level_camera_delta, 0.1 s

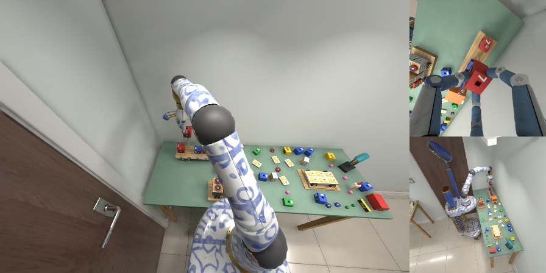R -98 527 519, 0 100 1, 6 -1 100, 39, tips 0 -24 144, 27 11 146, -27 12 146. Base. Camera 798, 0 75 66, 100 0 0

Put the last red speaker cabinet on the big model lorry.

R500511501501500501485t500504499i483496494m517497494 B500500500
